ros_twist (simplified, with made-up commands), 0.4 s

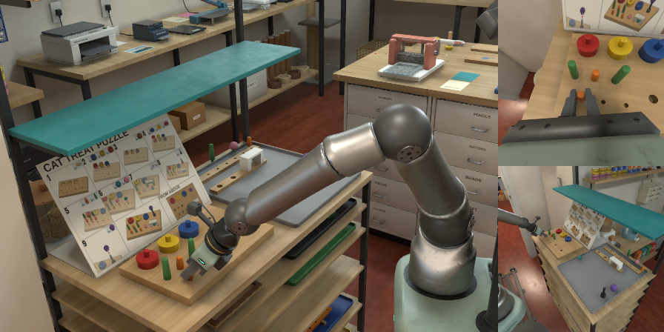R 598 172 50, 64 -11 -76, -17 -98 0, 16. Base. Camera 192 1165 832, 22 -87 -44, -97 -22 -5

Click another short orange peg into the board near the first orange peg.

twist: {linear: {x: 0.000, y: 0.000, z: -0.020}, angular: {x: 0.00, y: 0.02, z: 0.00}}
gripper: {position: 0.000}
cmd_vel: {linear: {x: 0.000, y: 0.000}, angular: {z: 0.000}}
